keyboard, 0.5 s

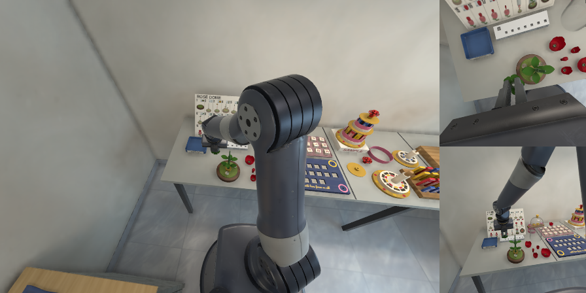R -20 593 476, 1 95 31, 100 1 -5, 11. Base. Head 6 50. Camera 824, 0 77 64, 100 0 0

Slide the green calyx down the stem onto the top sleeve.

> d21 r18 s1 q1 x2
